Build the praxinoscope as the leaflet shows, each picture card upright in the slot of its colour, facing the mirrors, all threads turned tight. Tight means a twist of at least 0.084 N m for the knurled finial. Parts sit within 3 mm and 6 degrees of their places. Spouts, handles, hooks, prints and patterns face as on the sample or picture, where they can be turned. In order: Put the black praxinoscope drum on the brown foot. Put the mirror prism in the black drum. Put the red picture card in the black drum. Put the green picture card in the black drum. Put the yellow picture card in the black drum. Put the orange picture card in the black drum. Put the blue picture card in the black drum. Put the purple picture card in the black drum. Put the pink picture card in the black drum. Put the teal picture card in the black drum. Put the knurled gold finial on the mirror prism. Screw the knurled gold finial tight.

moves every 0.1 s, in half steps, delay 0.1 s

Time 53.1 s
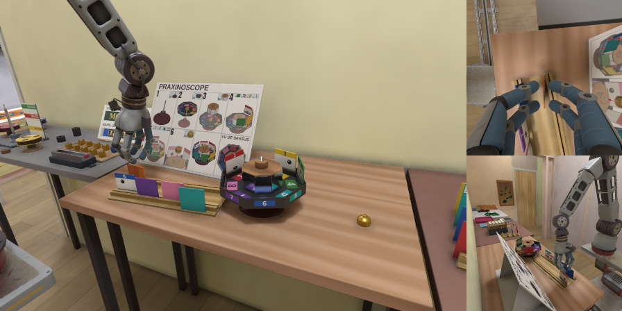C522 R425570433476596513549500587014t519485646i518515647m482515647r482484646e409436375

R500540500t500501500i500498500m500498500r500501500
R500530500t500504500i500495500m500495500r500504500
R500518500i500494500
R500508500t500504500i500494500m500495500r500504500
Rt500504500i500494500m500495500r500504500
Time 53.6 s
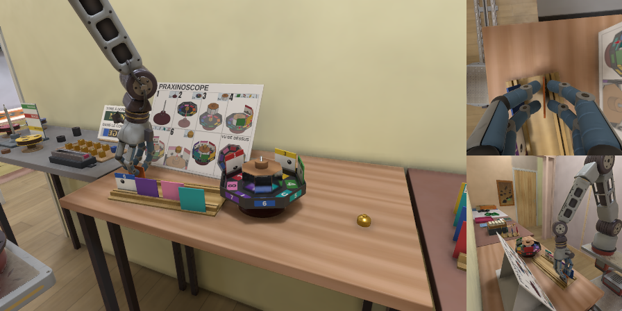C522 R425579433475596512548501587008t519488646i518511647m482512647r482487646e413440381

Rt500504501i500494500m500495500r500504501
Rt500504500m500495499r500504500
Rt500499500i500499499m500499500r500505500
Rt500505497i500491495m500493496r500507496
Rt500511495i500483492m500485493r500514493
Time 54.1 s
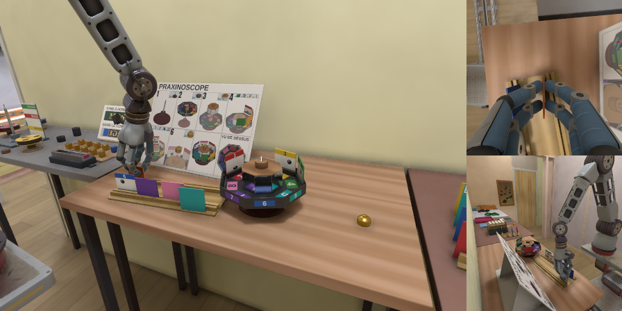C522 R425579433475596513549501587000t519491647i518507648m482507647r482491647e413440381

R500490500t500515493i500479489m500479489r500519490
R500474500m500480490
R500446500m500481490
R502424501
R510408499498508499500
